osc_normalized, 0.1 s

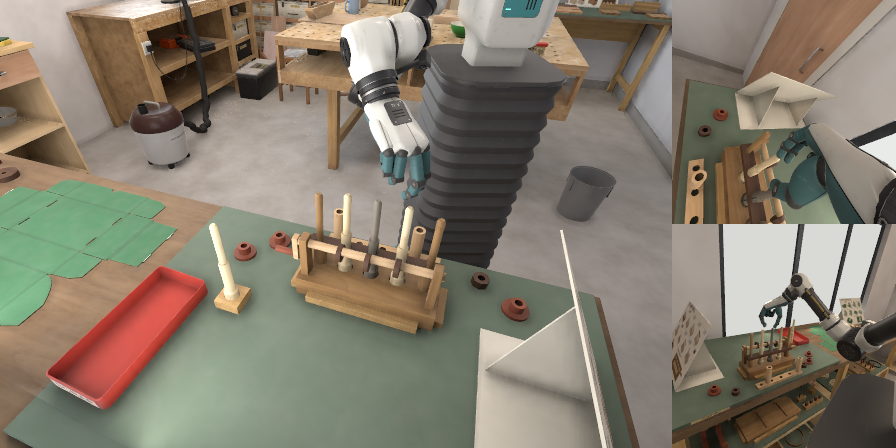R 533 -322 272, 4 1 -100, 87 49 4, 30, tips 15 24 124, 23 69 125, 6 69 125, -10 40 66, -22 39 59. Base. Camera 1037 -431 607, -76 0 -65, -1 100 1

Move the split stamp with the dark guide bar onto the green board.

[0.008, -0.055, -0.004, 0.009, -0.010, -0.154, 0.37, 0.000, 0.000, 0.000, 0.000, 0.000, 0.000, 0.000, 0.000, 0.000, 0.000, 0.000, 0.000, 0.000, 0.000, 0.000, 0.000, 0.000, 0.000]
